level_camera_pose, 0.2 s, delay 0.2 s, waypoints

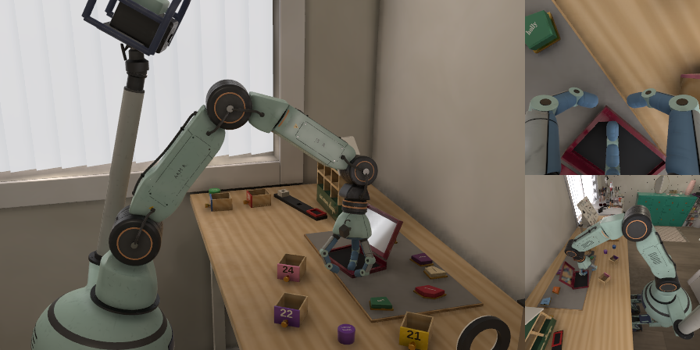R 200 685 1310, -10 97 -24, -63 13 77, 44, tips 0 -30 133, 26 15 133, -26 15 133. Base. Camera 1467, 0 31 95, 100 1 0
R550671577490597476437513577044t500500500i500500500m500500500 B500500500

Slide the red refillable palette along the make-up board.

R550670578490596476437512577044t500500501m502499499
